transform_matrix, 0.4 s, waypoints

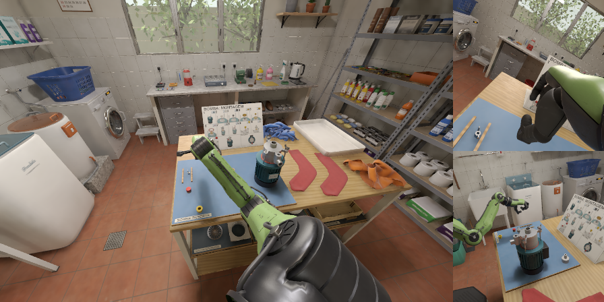R 628 -395 195, 35 -12 -93, 74 -58 35, 17, tips 17 24 107, 17 69 108, 7 44 74, -10 41 66. Base. Head -47 38. Camera 109 -63 673, 54 -57 -62, -73 -69 0
matrix: 0.578 0.736 0.351 0.628 0.807 -0.579 -0.116 -0.395 0.118 0.351 -0.929 0.195; gripper: 0.017; thumb: 0.017 0.024 0.107; index: 0.017 0.069 0.108; middle: 0.007 0.044 0.074; ring: -0.010 0.041 0.066
base: 0.000 0.000 0.000
head: -0.813 0.668

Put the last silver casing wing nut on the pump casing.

matrix: 0.681 0.722 0.126 0.690 0.709 -0.692 0.133 -0.368 0.183 -0.002 -0.983 0.051; thumb: 0.017 0.024 0.106; ring: -0.010 0.040 0.065
head: -0.810 0.669
